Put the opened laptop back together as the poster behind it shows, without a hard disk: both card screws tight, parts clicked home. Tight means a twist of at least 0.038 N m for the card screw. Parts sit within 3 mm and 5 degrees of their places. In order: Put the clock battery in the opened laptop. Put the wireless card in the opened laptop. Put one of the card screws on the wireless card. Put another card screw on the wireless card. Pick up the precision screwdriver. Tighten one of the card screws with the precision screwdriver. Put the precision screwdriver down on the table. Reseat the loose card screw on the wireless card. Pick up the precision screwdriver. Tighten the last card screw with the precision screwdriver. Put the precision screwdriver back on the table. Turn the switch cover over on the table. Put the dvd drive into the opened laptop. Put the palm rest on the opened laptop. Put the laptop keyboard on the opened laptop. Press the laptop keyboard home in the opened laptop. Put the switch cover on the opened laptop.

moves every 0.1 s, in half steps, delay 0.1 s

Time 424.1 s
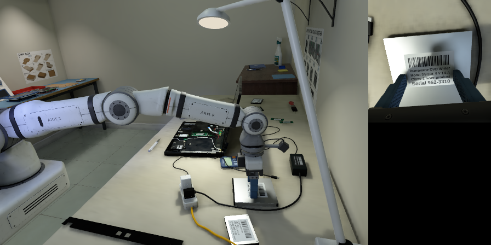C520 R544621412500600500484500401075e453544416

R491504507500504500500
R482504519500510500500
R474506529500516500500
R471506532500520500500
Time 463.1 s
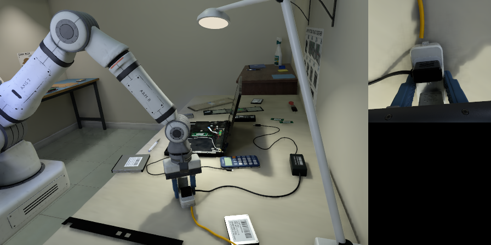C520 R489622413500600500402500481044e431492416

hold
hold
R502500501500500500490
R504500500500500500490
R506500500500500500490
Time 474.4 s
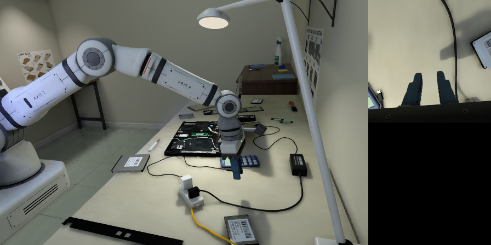C520 R531607416514599493458500409020e439504422

R467498592493504485500
R465502594493504485500
R464504595493504485500
R466506590492504486500
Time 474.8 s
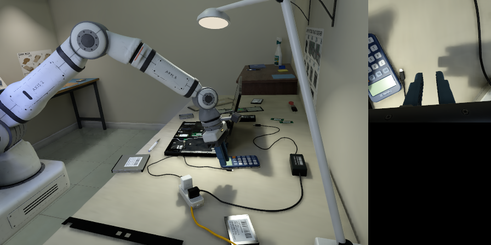C520 R523607436525596487455500411020e433496434

R470506579494504487500
R479506556497502492500
R487504536
R494502517501500498500
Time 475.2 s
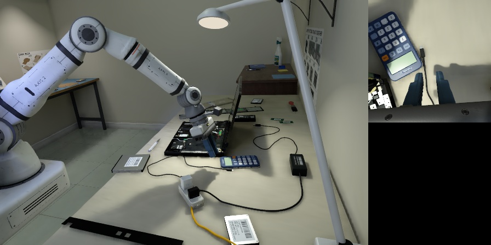C520 R518608450532593483453500412020e430494441

hold
R501500498500500500500
R501500498
hold
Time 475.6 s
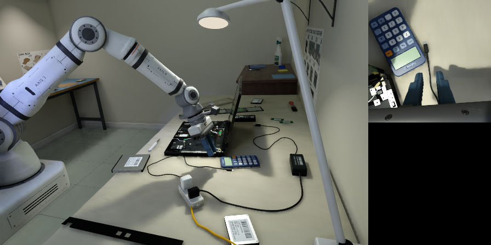C520 R517608452533593483453500412020e430494442

R500506500
R499516502
R499530502
R497540503
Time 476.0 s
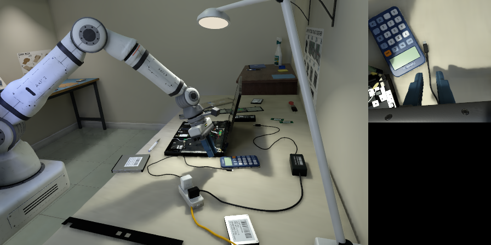C520 R517610452533593483453500412020e431495443

R497546503
R499546502
R500540500
R500528500
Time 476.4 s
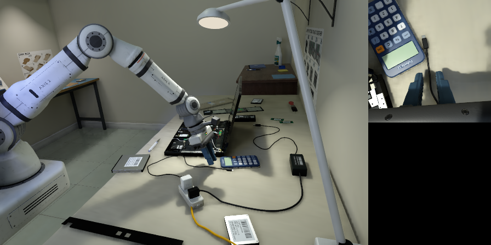C520 R517619453533593483453500412020e434500444

R498516499
R500508500
R500504500
R500502500
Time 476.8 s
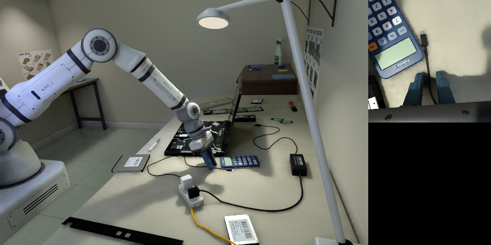C520 R517623453533593483453500412020e435503444

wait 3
R500500500500500500497
R500500500500500500508
hold
R500500500500500500497
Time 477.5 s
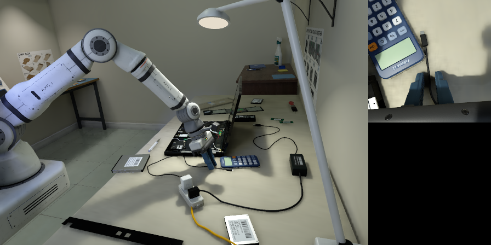C520 R517623453533593483453500412017e435502444

hold
hold
hold
R500500500500500500497
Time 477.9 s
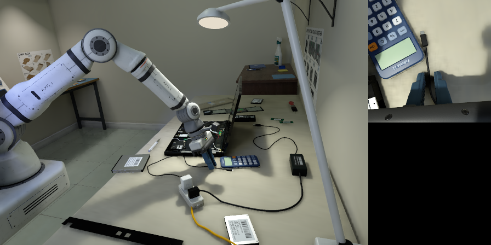C520 R517623453533593483453500412014e435502444

hold
R500500500500500500497
hold
R500500500500500500497
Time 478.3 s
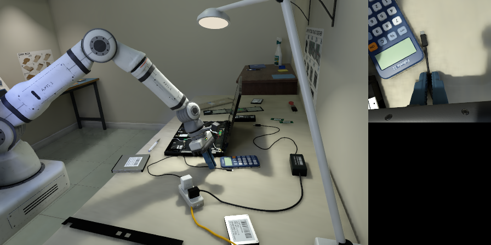C520 R517623453533593482453500412007e435503444

hold
hold
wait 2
R501494498
R502488494
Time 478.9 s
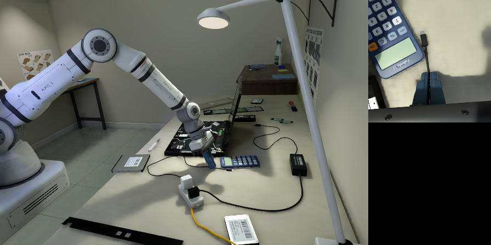C520 R517623453533593482453500412002e435502444

R509482486
R518480481
R528484476
R536490473
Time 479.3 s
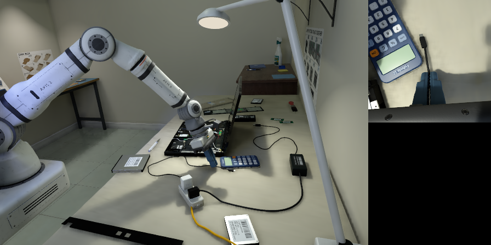C520 R520620450533593482453500412002e436502442

R540494472
R544496474
R547498477
R550500480500498500500
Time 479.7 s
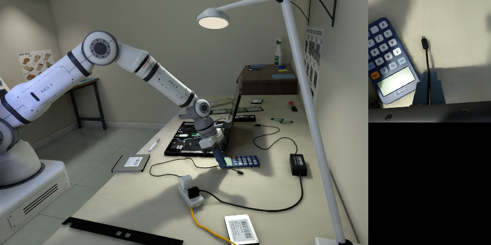C520 R527618445533593483453500412002e438505439

R550502480
R549502482
R549500482
R549502482499498497500
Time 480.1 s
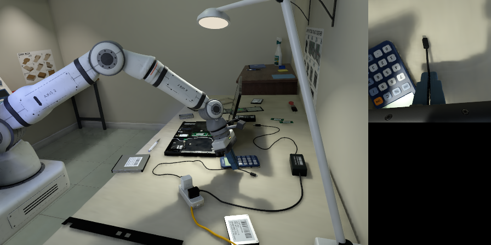C520 R538619440533593483453500412002e443513436

R547504483
R539508487
R529512492500500500500
R519518494
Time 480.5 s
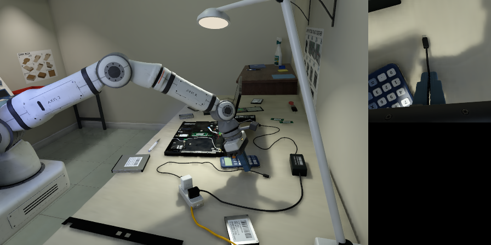C520 R548620437533593483454500411002e447522434

R512516496
R508510497
R503504499
hold
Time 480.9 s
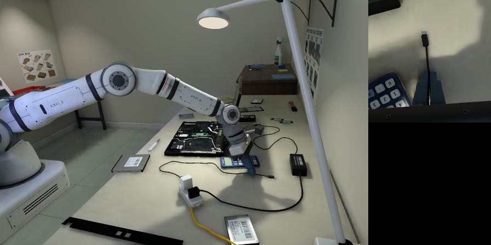C520 R551623436533593483454500411002e449527434

hold
hold
hold
hold
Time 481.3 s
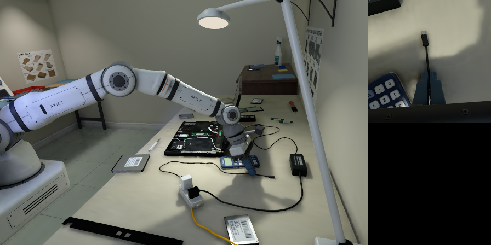C520 R551623436533593483454500411002e449528434

R500500500500500500516
hold
hold
hold
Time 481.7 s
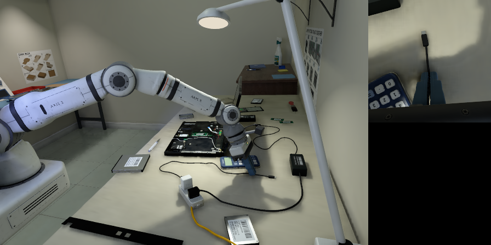C520 R551623436533593483454500411002e449528434

hold
hold
hold
hold
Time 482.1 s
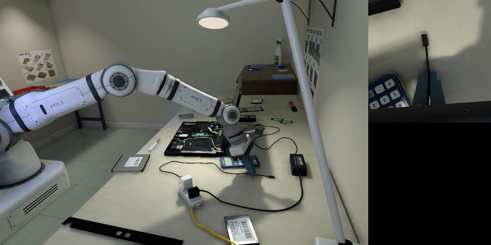C520 R551623436533593483454500411005e449528434

hold
hold
hold
hold
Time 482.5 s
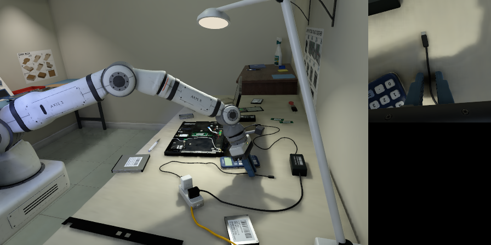C520 R551623436533593483454500411018e449528434

hold
R500498500
R500496500
R496486500
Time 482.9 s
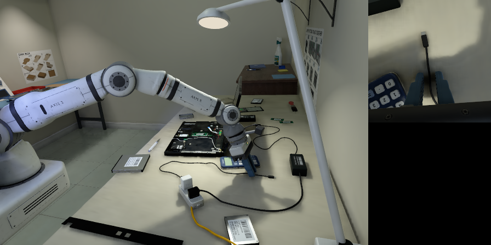C520 R551623436533593483454500411018e449528434

R490474505500498500540
R481458510499494502540
R475450516499490502540
R464448523498478506540
